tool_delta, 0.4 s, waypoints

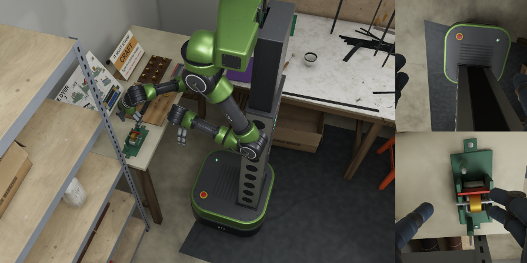R -395 1466 1126, -3 100 -1, 94 3 -34, 64, tips 0 -41 145, 12 40 147, -12 40 146. L -111 1467 1055, 0 100 0, 34 0 94, 125, tips 0 71 145, 12 -71 147, -12 -70 147. Base. Camera 2369, -3 81 58, 100 4 0

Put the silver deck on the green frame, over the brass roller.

R650405537498501499502t500499500i500502500m500501500 L500500500500500500499t500499500i500500500m500500500
